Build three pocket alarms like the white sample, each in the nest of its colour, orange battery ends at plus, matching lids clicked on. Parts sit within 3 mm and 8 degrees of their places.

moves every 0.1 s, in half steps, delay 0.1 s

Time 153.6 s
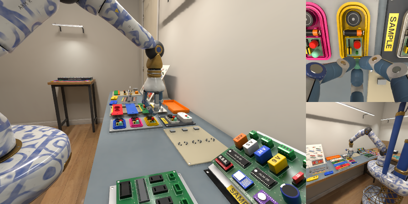C515 R504552395500600500596500474007t500489646i510506647m490506647e441449362

Ri495496498m506497497
R500510500
R500528500
R500536500
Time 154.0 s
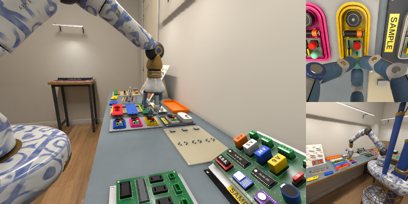C515 R504554396500600501596500474007t500489646i510506647m490506647e442450362

R500530500
R500518500t500502499i497498498m503498498
Rt500501500i500500499m501500500
Rt500499500i501501500m499501500
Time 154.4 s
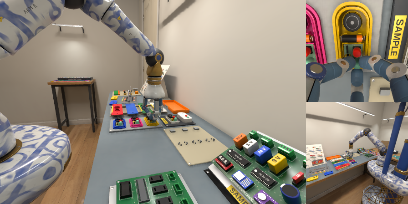C515 R504559396500600500596500474008t500488647i511506647m489506647e443452364

Rt500498500i502501500m498501500
Rt500497500i502501500
Rt500497500i503501500m497501500
Ri502501500m498501500
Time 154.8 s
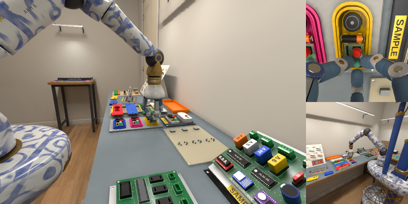C515 R504559396500600501596500474014t500485647i513507647m487508647e443452363

hold
R500492498t500499500
R500478498
R500466500500496500500
R500460500498490500500
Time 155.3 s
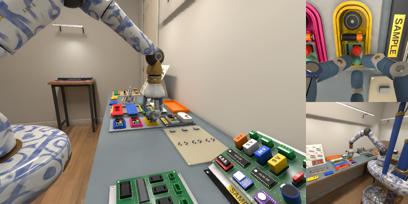C515 R504556395500600501597500474016t500484647i514508647m486508647e442450362

R501460496498484500500t500495500i504503500m496502500
R501462494500480500500t500489500i509506500m491505500
R504462493500476500500t500485500i513508500m487508500
R504462491500474500500t500483500i516509500m484509500
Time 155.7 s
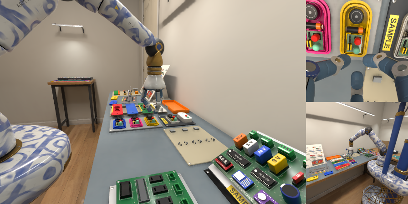C515 R504547395500600500599500487029t500477647i519511647m481511647e441446359

R507464487500474500500t500487500i513507500m487507500
R507464485500472500500e495490487
R510466484500472500500
R510468480498470500500
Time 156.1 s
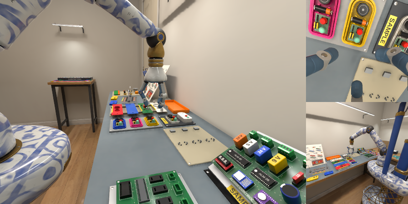C515 R506539392500600501600500508061t500461647i533519647m467519647e440444355

R511472476498470500500
R512476474500470500500
R514478472500468500500
R517480469498468500500
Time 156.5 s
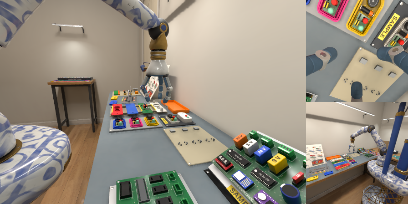C515 R508534387501600501595499530062t500461647i534519647m466519647e440442350

R517484467498470500500
R515488466500472500500
R515490466500472500500
R517492465500472500500
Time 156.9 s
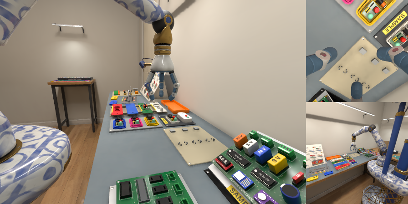C515 R512530380501600500586499551062t500461647i534519647m466519647e442440346

R519496465500474500500
R517498467498476500500
R515502468498480500500
R514508472500482500500
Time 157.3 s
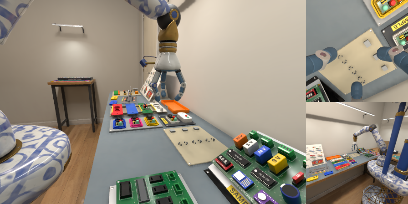C515 R515530373501600500574499567062t500461647i534519647m466519647e444440343

R510510480500488500500
hold
hold
R500500500
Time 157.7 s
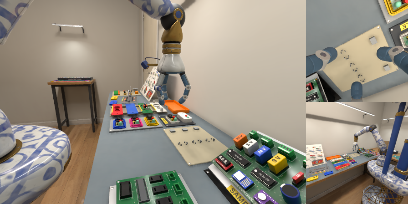C515 R517531369500600500570499572062t500461647i534520647m466519647e445440342

hold
R500496500e501496504
R500482500e501482504
R500466500e502466500
R500454500e500458498
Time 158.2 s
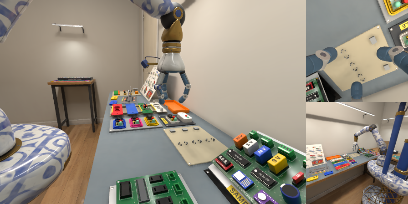C515 R517528369500600500570500572062t500461647i534520647m466519647e445437342

R500450500e498458500
R498454500e500460500
R498464500e502462500
R500482500e504472503
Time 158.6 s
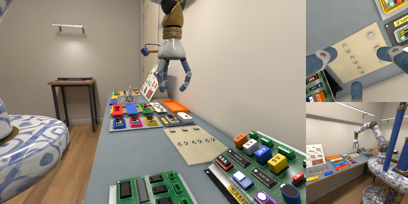C515 R517518369501600500570499572062t500461647i534520647m466519647e445428342

R500496500
hold
hold
hold
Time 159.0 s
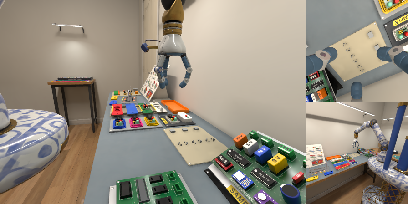C515 R517517369500600500570499572062t500461647i534520647m466519647e445426342

hold
B503496500
B511488500
B520478500
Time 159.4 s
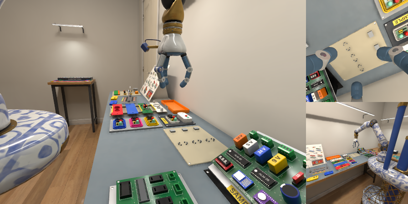C515 R519517368501600500570499572062t500461647i534520647m466519647e447426341

B528470500
B534464500
B536462501
B535462501
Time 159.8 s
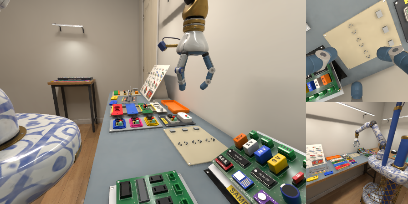C515 R536517357501600500570499572062t500461647i534520647m466519647e464426330

B532466500
B526472500
B517482500
B507492500
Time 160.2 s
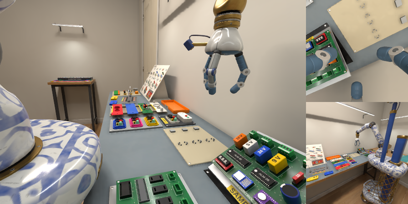C515 R551517347500600500570499572062t500461647i534520647m466519647e478426321

hold
hold
hold
hold
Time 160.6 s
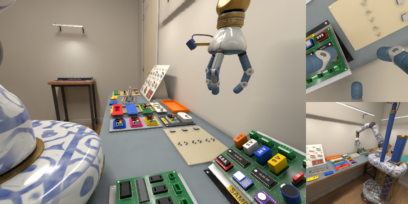C515 R550517347501600500570499572062t500461647i534520647m466519647e478426321

R510500480500494500500
R523500456500488502500
R538500426500478502500
R548500406498468500500
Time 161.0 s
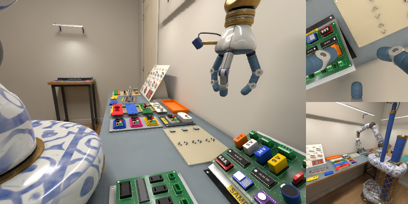C515 R555517338500600500563500578062t500461647i534520647m466519647e481427317

R554498395498460500500
R555498391500456500500
R558500389500454500500
R556500389498450498500
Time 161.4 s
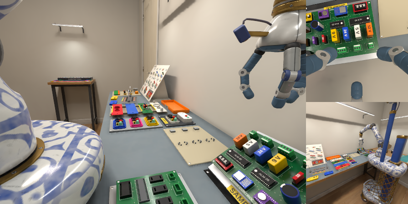C515 R567517315499600500535500594062t500461647i534520647m466519647e490430308

R555500391498450498500
R555500391498450500500
R557500391498452500500
R557500391498454498500
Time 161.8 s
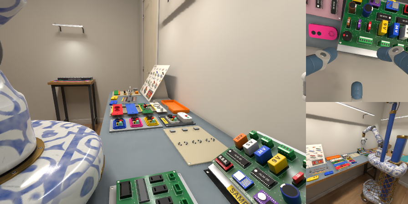C515 R579517291499600500498500600062t500461647i534519647m466519647e500438296

R555500393500458498500
R552506396500464500500
R539536422498476500500
R523572456498488498500
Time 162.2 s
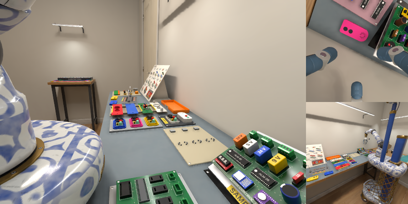C515 R590520270499600500472499596062t500461647i534519647m466519647e510452284

R511598484498494498500
R505614497e517530506
R502618500
R500610502
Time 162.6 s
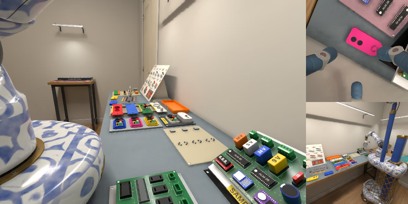C515 R591544268499600500469500595062t500461647i534519647m466519647e515460283

R500584500
R500556500
R500528500
R500508500
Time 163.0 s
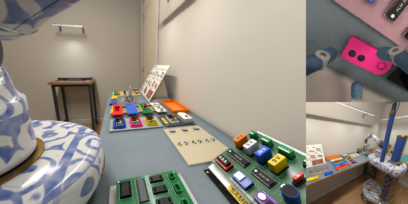C515 R591557268500600500470500595062t500461647i534519647m466519647e517465283

hold
hold
hold
R496514501t500503500i497498500m503499500
R491530502500502500500t500504499i496498499m504498499
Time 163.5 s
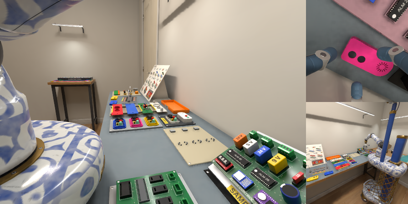C515 R591559268500600500470500595061t500461647i534519647m466519647e517465283

R494536501t500507498i491495497m508495498
R498530500t500504500i496498500m503498500
R500516500t500504501i497498501m503498501
R500506500t500503501i502501501m498501501
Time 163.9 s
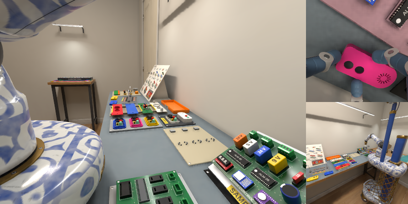C515 R590564268500600500471500596050t500467647i529516646m471516646e518467283

Rt500501499i496499499m504499499
Rt500504498i491496497m509496497
Rt500506498i487493496m513494496
R500496500t500506498i488494496
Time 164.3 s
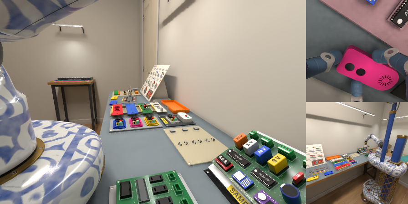C515 R590565268500600500470500596047t500469646i528515646m472515646e518468283

R500478500i489496496
R500452500i488496496
R498420500
R498394502i488497497
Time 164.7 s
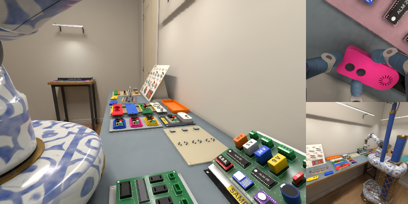C515 R590555268500600500471500596046t500470645i527514646m472515646e516462283

R492382509m512496497
R481386523
R459412551502500500500t500504499i488496496m512497496
R437444577e444416546
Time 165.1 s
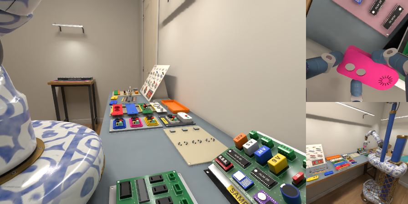C515 R586532274501600500471500596046t500470645i527515646m472515646e508448286

R424472592
R419490598500502502500
R419498598i488497496
R419500598
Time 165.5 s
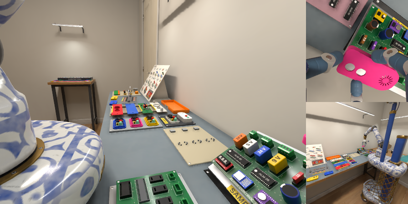C515 R569528294501600500471501596046t500470645i527515646m472515646e494432297

R419502598
R419502598m513497496
R419500598502502502500i487497496
R420500598
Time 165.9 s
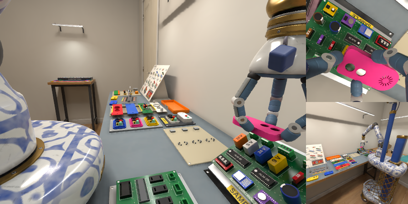C515 R551528315501600500472501596046t500470645i527515646m472515646e482424304

R420500598
R420500598t500503499m512498496
R419500598
R419500598502502502500m513497496
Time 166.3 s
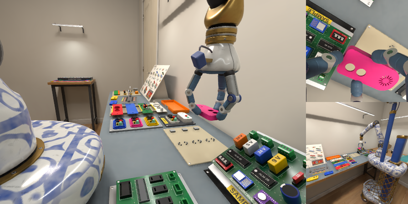C515 R534528336501600500472501596046t500470645i527516646m472516646e472420309

R420500598
R419500596
R419500596
R419502596
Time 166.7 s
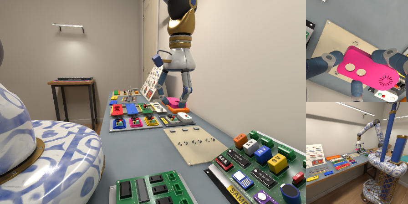C515 R516528357501600500473501596046t500470645i527516646m472516646e465418314

R420506598502502502500i487497496e480504539
R421514596
R424530592
R429548585t500502500m513497497
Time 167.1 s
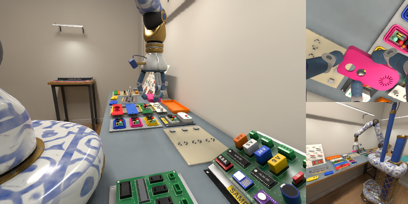C515 R499532378500600499474501597046t500470645i527516646m472516646e462421324

R443570570502502500500
R456586552m513497496
R475578530m514497496
R491556512
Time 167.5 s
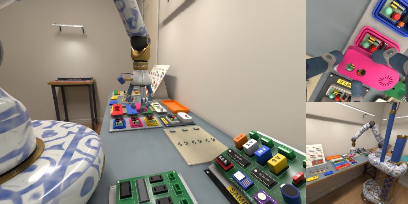C515 R489548390500600499475501597046t500470646i527516646m472516646e465428337

R500528500i487498496m513498496
R500510498
hold
hold
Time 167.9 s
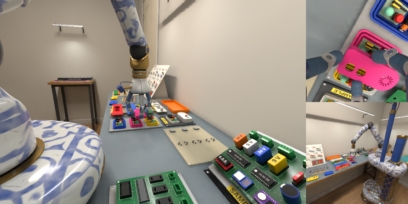C515 R489552390500600500475500597046t500470646i527516646m472516646e466430339

R486504507500502500500
R470514514500504500500
R475528511t500502499
R489538504
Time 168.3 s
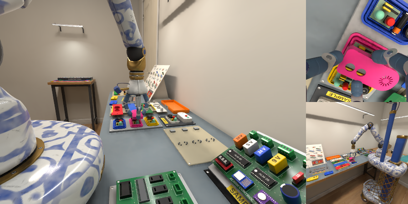C515 R485555392500600500477500597046t500470646i527516646m472516646e465431342

R498532502
R500520500i490498497m510498497
R500508500t500501500i497499499m503499499
Rt500499500i501500500m499500500
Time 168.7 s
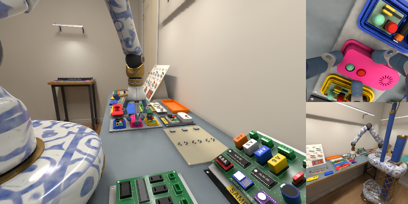C515 R484560392500600500477500597047t500470646i528516646m472516646e466434345

Rt500498500i501501500m499501500
Rt500498500i501501500m499501500
Rt500497500i501501500m498501500
Rt500497500i502502500m498502500
hold
R500498500t500498500m499501500
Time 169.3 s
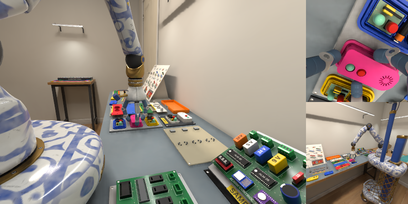C515 R484560392500600500477500597055t500466646i531518646m469518646e466434345

R500490500
R500480498t500498500i501500500
R500476498t500499500
R500480500500502500500t500501500i498499500m502499500
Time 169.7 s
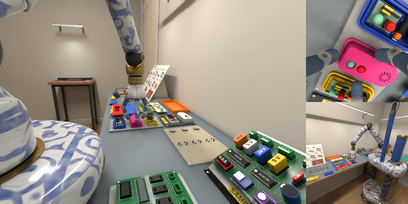C515 R484557392500600500477500597057t500464646i532518646m468518646e465432343

R499488504500504500500t500503500i496498500m504498500
R498494508500506500500t500503500
R498498508500508500500t500503501i496498501m504498501
R496500507500510500500t500503501i496498501m504498501
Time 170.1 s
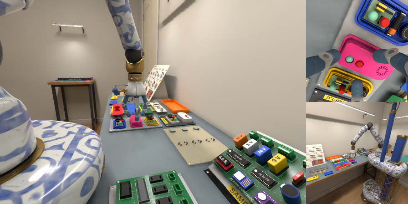C515 R484555393500600500481500598049t500467646i528516646m472516646e464432343

R496500507500512500500t500504500i496497500m504497500
R498500508500512500500t500505500i495497500m505497500
R498500508500512500500t500505500i495497500m505497500
R498500508500512500500t500504500i495497500m505497500
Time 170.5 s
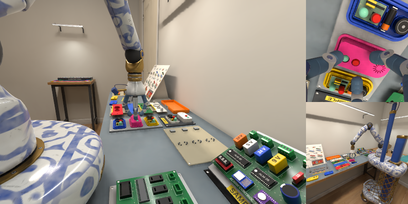C515 R484555395500600500490500599038t500472646i523513647m477513647e463432344

R496500507500512500500t500505500i495497500m505497500
R496500507500512500500t500505500i495497499m505497499
R498500508500512500500t500505500i495497499m505497499
R498500508500512500500t500505500i495497500m505497500
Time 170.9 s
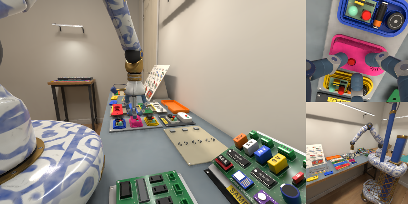C515 R483556397500600500499500600025t500478646i517510646m483510646e462433345

R498498508502512500500t500505500
R498498508502510500500t500505500i496498500m504498500
R498500508500510500500t500505500i495497500m505497500
R496500507500508500500t500505500i495497500
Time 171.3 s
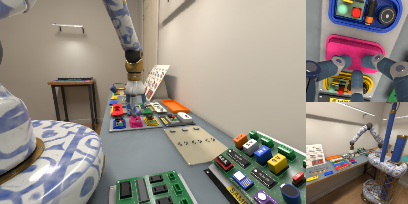C515 R483556399500600500507500600013t500484646i512507647m488507647e461434346

Rt500505500i495497500m504497500
R500498500500502500500t500505500i495497500m505497500
Rt500505500i495497500m505497500
R500500500t500505500i496497500m505497500
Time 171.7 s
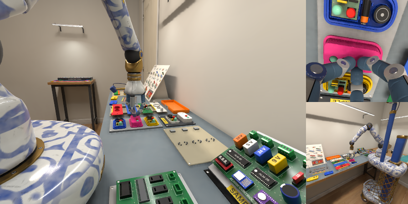C515 R483555399500600500510500600001t500490647i507504647m492504647e461434347

R500502500t500505500
R500508498t500503498i495497497m505497497
R500514498t500505498i492496496m508496496
R500518498
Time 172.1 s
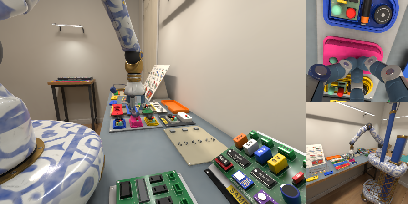C515 R483557399500600500510500600000t500492647i506503648m494503648e461435348

R500518500t500505498
R500522498t500511495i486493492m514493492
R500528498t500523485i472484477m529484477
R500528498t500533475i461478459m539478459
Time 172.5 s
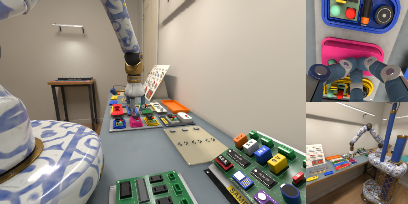C515 R482558399500600501510499600000t500493647i505502647m495502647e462435348

R500524500t500533474i461478458m539478458
R500512500
R500498500
R500490498
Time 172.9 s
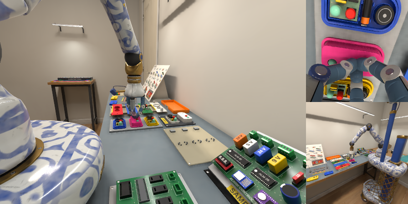C515 R483558399500600500510500600000t500494646i505502646m495502647e462435348

R500482498
R500486500
hold
hold
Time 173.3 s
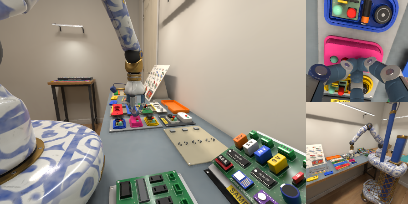C515 R483556399500600500510500600000t500494646i505502646m495502647e461434347

hold
R497478504500498500500t500531476i462479460m538479460
R490458510500496500500t500517486i475486476m525486476
R471450533500494500500t500488498i505503496m495503496
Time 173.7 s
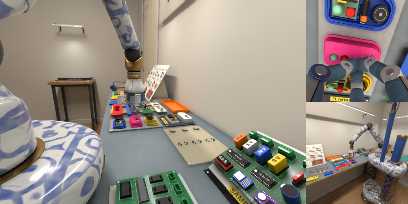C515 R482551400500600500508500600000t500494646i505503646m495502647e460432345

R452456553500490500500t500470500i529516500m471516500
R439470569500490500500t500472502i531519502m469518502e466512526
R439488569500490500500t500476502i525515503
R450502555500492500500
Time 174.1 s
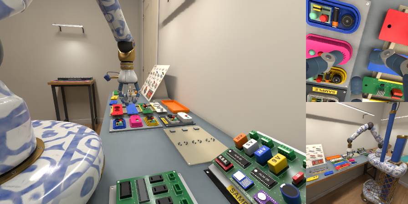C515 R470545413500600500501500600057t500464646i532518647m468517647e454434349

R468510536t500495500m496503500
R484508517i501501500m499501500
hold
Rm501500500
